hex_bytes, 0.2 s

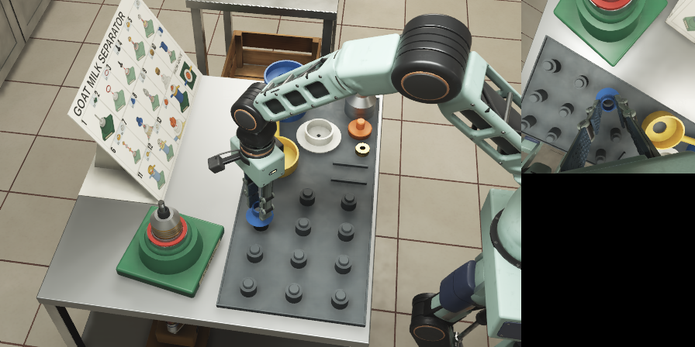R -20 1086 800, 0 100 0, -60 0 80, 29. Base. Camera 2028, -1 78 63, 100 2 0

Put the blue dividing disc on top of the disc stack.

911854650800800800D3B800800800
